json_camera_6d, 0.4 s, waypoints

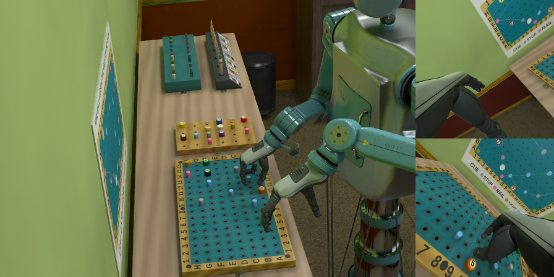R 137 131 1953, 0 86 51, -100 5 -7, 13, tips 15 27 125, 15 67 126, 7 42 69. L 182 172 1384, 6 86 51, 97 -18 18, 96, tips 15 12 123, 21 -106 124, 4 -106 125. Base. Camera 1189, -6 -86 -51
{"right": {"position": [0.137, 0.131, 1.953], "rotation": [0.083, 0.504, -0.860, -0.997, 0.045, -0.070], "gripper": 0.013, "thumb": [0.015, 0.027, 0.125], "index": [0.015, 0.067, 0.126], "middle": [0.007, 0.042, 0.069]}, "left": {"position": [0.182, 0.172, 1.384], "rotation": [-0.250, -0.479, 0.842, 0.966, -0.182, 0.184], "gripper": 0.096, "thumb": [0.015, 0.012, 0.123], "index": [0.021, -0.106, 0.124], "middle": [0.004, -0.106, 0.125]}, "base": [0.000, 0.000, 0.000]}

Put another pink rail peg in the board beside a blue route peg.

{"right": {"position": [0.137, 0.049, 2.096], "rotation": [0.083, 0.505, -0.859, -0.997, 0.045, -0.069], "gripper": 0.013, "thumb": [0.015, 0.026, 0.125], "index": [0.015, 0.067, 0.126], "middle": [0.006, 0.043, 0.074]}, "left": {"position": [0.182, 0.172, 1.384], "rotation": [-0.250, -0.478, 0.842, 0.966, -0.182, 0.184], "gripper": 0.096, "thumb": [0.015, 0.012, 0.123], "index": [0.021, -0.106, 0.124], "middle": [0.004, -0.106, 0.125]}, "base": [0.000, 0.000, 0.000]}
